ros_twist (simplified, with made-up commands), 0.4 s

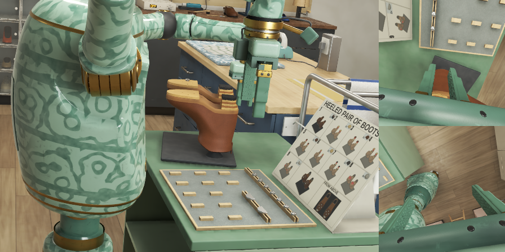R 319 -352 432, 0 0 -100, 0 -100 0, 110. L 457 419 241, -2 0 -100, -100 -9 2, 25. Base. Camera 84 -1454 702, 11 95 -28, 99 -8 10

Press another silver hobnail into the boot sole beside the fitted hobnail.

right_twist: {linear: {x: 0.000, y: 0.000, z: 0.000}, angular: {x: 0.00, y: 0.00, z: 0.00}}
right_gripper: {position: 0.110}
left_twist: {linear: {x: 0.091, y: -0.092, z: -0.186}, angular: {x: 0.01, y: 0.01, z: 0.10}}
left_gripper: {position: 0.025}
cmd_vel: {linear: {x: 0.000, y: 0.000}, angular: {z: 0.000}}
